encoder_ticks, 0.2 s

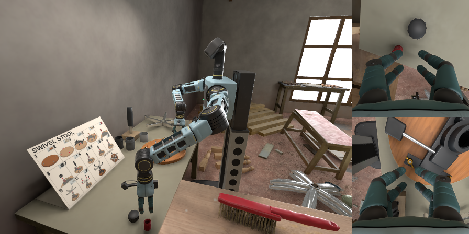R joints 76 24 -103 123 -111 82 -75, 288 -21 115, 0 0 -100, 100 -5 0, 16, tips 19 -17 131, 19 16 131, -19 17 131, -19 -16 131. L joints 77 83 -105 70 -80 63 -93, 382 604 82, 0 -1 -100, 22 -98 1, 30, tips 18 23 131, 19 -23 131, -19 -23 131, -19 23 131. Torso joints 653. Base. Camera 227 1143 670, 7 -94 -34, -100 -8 2
2910,2319,875,3444,780,2976,1196,16,19,-17,131,19,16,131,-19,17,131,-19,-16,131,2920,2994,848,2840,1134,2763,987,30,18,23,131,19,-23,131,-19,-23,131,-19,23,131,653,0,0,2048

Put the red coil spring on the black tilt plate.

2910,2319,874,3444,780,2976,1196,16,19,-16,130,19,16,131,-19,18,132,-19,-17,131,2892,2973,849,2739,1184,2755,877,30,18,23,131,19,-23,131,-19,-22,131,-19,23,131,653,0,0,2048
